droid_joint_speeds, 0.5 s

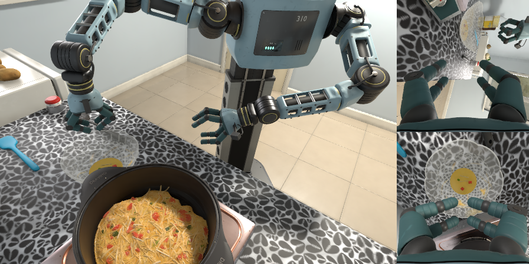R joints 40 112 -62 92 -73 70 53, 296 -622 182, 0 0 -100, -31 95 0, 13, tips 19 -15 109, 19 15 109, -19 15 109, -19 -14 109. L joints 65 -3 -105 88 -102 11 -14, 273 -300 138, -15 -90 -41, -7 -40 91, 57, tips 19 37 131, 19 -37 131, -19 -37 131, -19 37 131. Torso joints 700. Camera 881 -424 635, -76 15 -63, 15 99 4

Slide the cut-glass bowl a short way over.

[0.01, 0.02, 0.03, 0.00, 0.01, 0.04, 0.00, 0.88, 0.000, 0.000, 0.000, 0.000, 0.000, 0.000, 0.000, 0.000, 0.000, 0.000, 0.000, 0.000, 0.01, 0.01, 0.04, 0.04, -0.05, 0.04, 0.06, 0.49, 0.000, 0.000, 0.000, 0.000, 0.000, 0.000, 0.000, 0.000, 0.000, 0.000, 0.000, 0.000, -0.070]
